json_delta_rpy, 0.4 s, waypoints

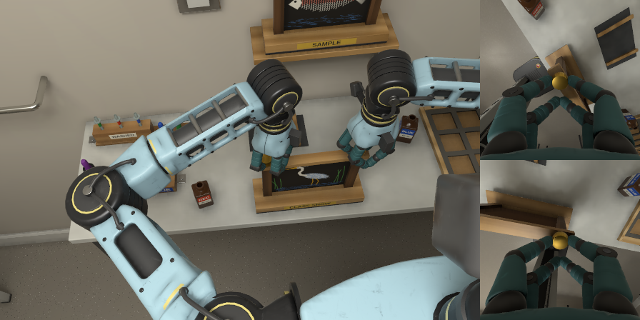R 413 -38 185, 0 0 -100, 19 -98 0, 18, tips 18 -17 131, 19 18 131, -19 5 130, -19 -5 130. L 424 138 184, 0 0 -100, 85 -52 0, 19, tips 19 18 131, 19 -18 131, -19 -6 130, -19 6 130. Base. Camera 11 199 894, 51 1 -86, -10 -99 -7

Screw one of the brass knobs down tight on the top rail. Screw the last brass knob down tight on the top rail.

{"right": {"position": {"x": 1.1, "y": 7.2, "z": 0.5}, "rotation": {"roll": 0.2, "pitch": 0.0, "yaw": -22.7}, "grip": 0.03, "thumb": {"thumb_x": 0.0, "thumb_y": 18.9, "thumb_z": -8.0}, "index": {"index_x": -1.0, "index_y": -30.0, "index_z": -16.0}, "middle": {"middle_x": 0.0, "middle_y": -26.0, "middle_z": -17.0}, "ring": {"ring_x": 0.0, "ring_y": 26.1, "ring_z": -18.0}}, "left": {"position": {"x": -4.1, "y": 5.1, "z": 0.4}, "rotation": {"roll": -0.1, "pitch": 0.1, "yaw": -22.8}, "grip": 0.04, "thumb": {"thumb_x": -0.1, "thumb_y": -7.6, "thumb_z": -2.2}, "index": {"index_x": -1.0, "index_y": 15.0, "index_z": -5.0}, "middle": {"middle_x": 0.0, "middle_y": 11.0, "middle_z": -5.0}, "ring": {"ring_x": 0.0, "ring_y": -11.0, "ring_z": -5.0}}, "base": {"forward": -0.1, "left": -0.1, "turn_left": 0.0}}
